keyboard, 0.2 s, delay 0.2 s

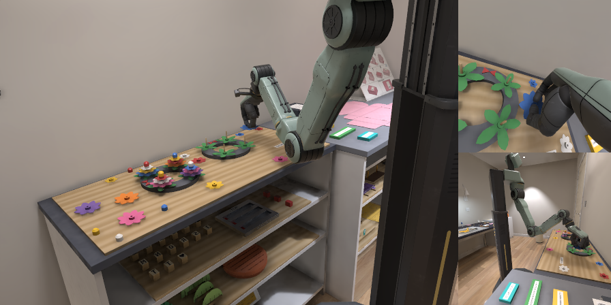R 58 432 1371, 1 100 0, -27 1 96, 2, tips 23 40 129, 24 69 131, 8 54 76, -13 52 67. Base. Camera 514, -2 37 93, 100 6 0

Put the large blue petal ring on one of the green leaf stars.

> a34 f2 w6 x2
